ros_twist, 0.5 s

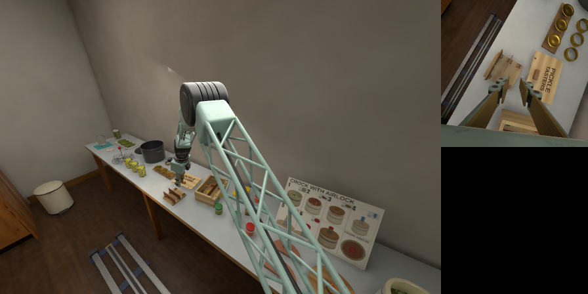R 906 504 128, 20 21 -96, 95 -28 14, 32. Base. Head 0 27. Camera 71 210 830, 89 0 -45, 0 -100 0

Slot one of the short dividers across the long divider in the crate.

twist: {linear: {x: -0.002, y: 0.096, z: -0.028}, angular: {x: 0.33, y: 0.08, z: -0.55}}
gripper: {position: 0.032}
cmd_vel: {linear: {x: 0.000, y: 0.000}, angular: {z: 0.000}}
head: {pan: 0.00, tilt: 0.00}
